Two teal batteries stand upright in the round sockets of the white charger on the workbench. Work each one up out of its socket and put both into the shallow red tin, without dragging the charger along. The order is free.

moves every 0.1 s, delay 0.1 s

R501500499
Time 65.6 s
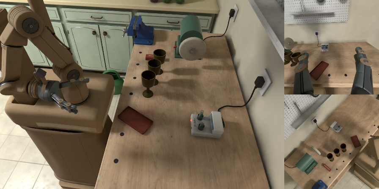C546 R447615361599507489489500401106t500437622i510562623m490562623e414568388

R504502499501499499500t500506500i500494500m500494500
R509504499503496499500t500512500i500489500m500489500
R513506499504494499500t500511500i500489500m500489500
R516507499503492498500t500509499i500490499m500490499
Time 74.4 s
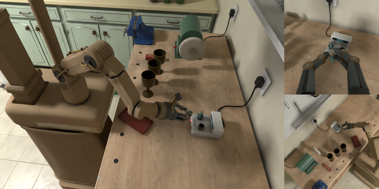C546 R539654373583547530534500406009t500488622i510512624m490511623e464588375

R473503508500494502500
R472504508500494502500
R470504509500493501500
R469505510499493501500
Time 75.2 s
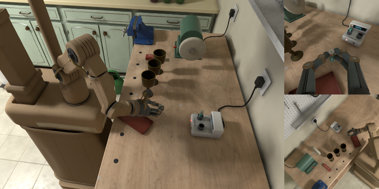C546 R512658382575550544551499414009t500488622i510511624m490511623e455581372

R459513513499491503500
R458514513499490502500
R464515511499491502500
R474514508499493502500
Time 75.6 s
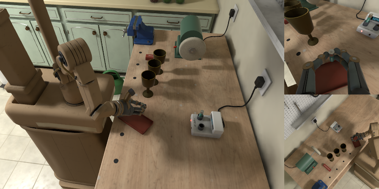C546 R494664388567553552562499421009t500488622i510511624m490511623e450581368

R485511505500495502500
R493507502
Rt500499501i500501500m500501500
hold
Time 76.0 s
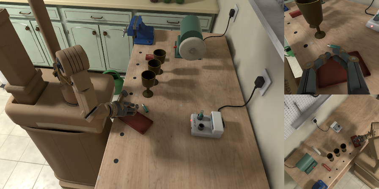C546 R488668390563554556566500425003t500491621i510509623m490508623e449584364

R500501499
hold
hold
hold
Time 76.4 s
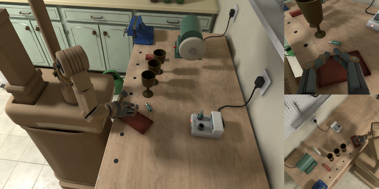C546 R487668390563554556566500425006t500490622i510510623m490510623e449584363

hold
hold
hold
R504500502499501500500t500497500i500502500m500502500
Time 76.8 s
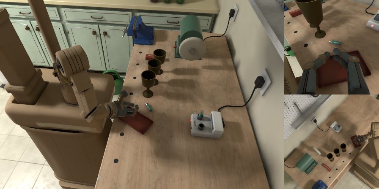C546 R487668390563554556566500425006t500490622i510510623m490510623e449584363

R508501504498501500500t500492500i500507500m500508500
R511501507497501501500t500487500i500513500m500513500
R514501509496502501500t500484500i500517500m500517500
R515502509496503501500t500482500i500518500m500518500
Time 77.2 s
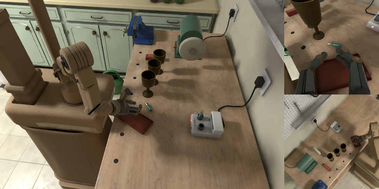C546 R491668393563557553565498424024t500480622i510519623m490519623e451583366

R515502509496503501500t500486500i500515500m500515500
R514503509496502501500t500491500
R514503508496502500500
R515504508496502500500
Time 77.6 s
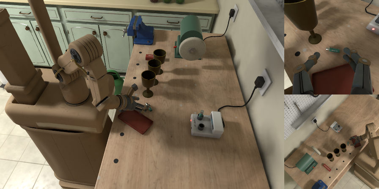C546 R498670397564561547562494422056t500464622i510535623m490535623e456582373

R514504508496502501500
R511504507497502501500
R509504505498502500500
R506503502
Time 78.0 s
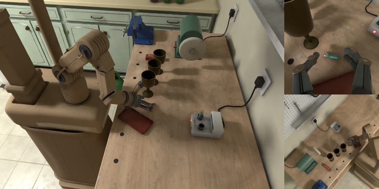C546 R503671400565564541560491421058t500463622i510536623m490536623e461582379

R503501500499501500500
R501501500
hold
hold
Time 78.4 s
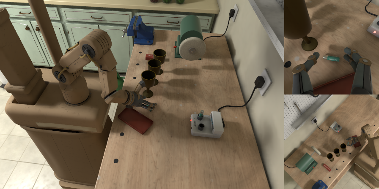C546 R504672401565564540559489420058t500463622i510536623m490536623e462583381

hold
hold
R501506499
R501513499
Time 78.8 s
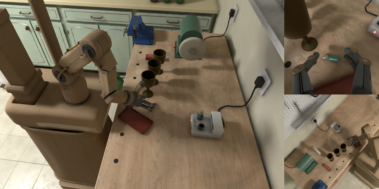C546 R504672401565564540559489420058t500463622i510536623m490536623e462583381

R501515499500499500500
R501513499
R500510499
R500506499
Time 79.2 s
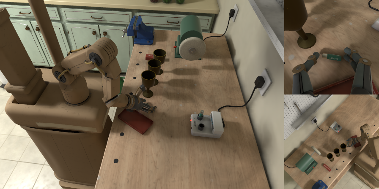C546 R505678401565564540560490420058t500463622i510536623m490536623e466588379

hold
hold
hold
Rt500505500i500495500m500495500
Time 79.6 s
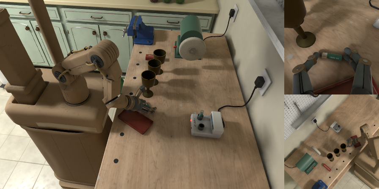C546 R504679401565564540560489420058t500463622i510536623m490536623e467590378

hold
Rt500505500i500495500m500495500
Rt500505500i500495500m500495500
Rt500505500i500495500m500495500
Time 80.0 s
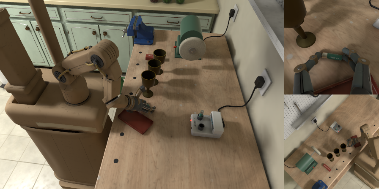C546 R504679401565564540560489420049t500468622i510531623m490531623e467590378

Rt500503500i500498500m500498500
Rt500506499i500497499m500495499
Rt500507498i500496499m500493499
R500498499
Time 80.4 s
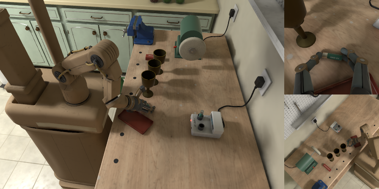C546 R504679401565564540560489420044t500470622i510527623m490531623e467590378

R500495499t500508499i500496500m500491499
R501493499m500490499
R501492499i500497500
R498489497500499500500m500489499
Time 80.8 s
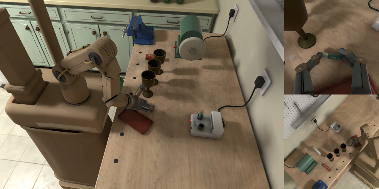C546 R504677401565564540560489420041t500472622i510523622m490531623e466588379

R494487493500498500500
R490487490500497500500m500490499
R487490487500496500500t500506499i500501500m500491499
R486493485500496500500t500505499m500492499
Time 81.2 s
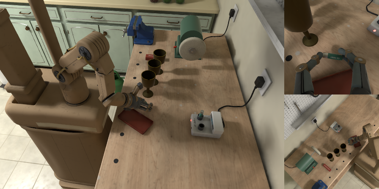C546 R501672398564565542562489423040t500472622i510522622m490531624e461583378

R486495485500497500500t500504499i500502500
R486496485501497500500
R485497485501497500500t500505499i500501500m500490498
R485499485500497500500t500507499i500498500m500489498
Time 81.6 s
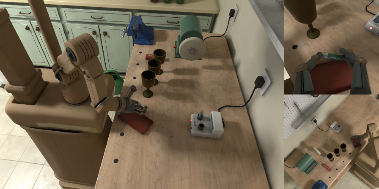C546 R494669392562564546566489426042t500471622i510524622m490531624e454581372

R486500485500496501500t500508499
R487501486500496501500
R489503488
R492504491500498500500t500507499m500491499
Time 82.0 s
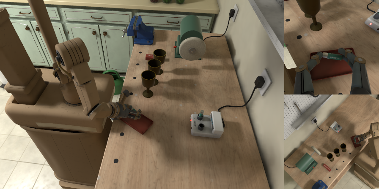C546 R488670386559564549570489429040t500472622i510522622m490531623e448581367

R496504495t500505499i500501500m500492499
R499503498t500504499i500502500m500493499
Ri500503500
Ri500502500m500492499
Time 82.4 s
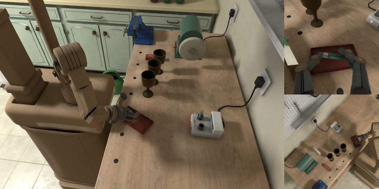C546 R486671384558564550571489430041t500471622i510523622m490531624e447582365

Rt500507499i500499500m500490498
Rt500508499i500498500m500489498
hold
hold
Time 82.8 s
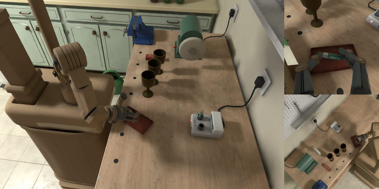C546 R486671384558564550571489430041t500472622i510523622m490531623e447582365

R501506499t500507499m500491499
R501513499t500506499i500501500m500492499
R501515499t500505499
R501513499m500492499
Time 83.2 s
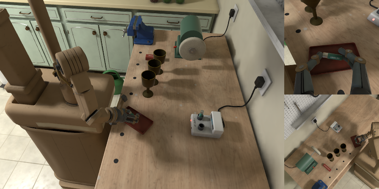C546 R486675384558564550571490430041t500472622i510522622m490531623e448585363

R500510500i500501500
R500506500t500506499m500490498
R500503499t500507499i500499500
hold
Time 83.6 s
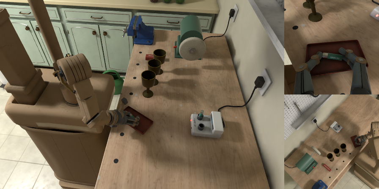C546 R486678384558564550571489430041t500471622i510523622m490531623e450589360

hold
Rm500491499
R501500500t500505499m500493499
Rt500502500m500498500
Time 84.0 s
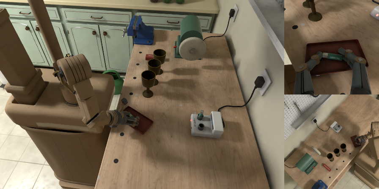C546 R486678384558564550571489430041t500472622i510522622m490531623e450589360

Rt500499500i500501500m500501500
Rt500498500i500502500m500501500
Rt500498500i500503500m500501500
Rt500497500i500503500m500502500
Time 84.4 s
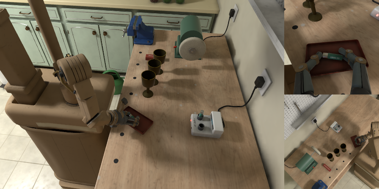C546 R486678384558564550571489430044t500470622i510523622m490533623e450589360

Rt500495500i500508500m500505500
Rt500494500i500511501m500506500
Rm500503500
Rm500499500
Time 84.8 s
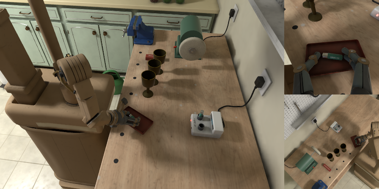C546 R486678384558564550571489430056t500465623i510532623m490537623e450589360

R500499499m500499500
R500495499
R501491500i500501500
R501488500500501500500
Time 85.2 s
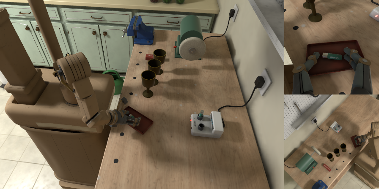C546 R486677384558564550571489430058t500463623i510535623m490537623e450588361

R501487500
R501492499501501500500
hold
hold
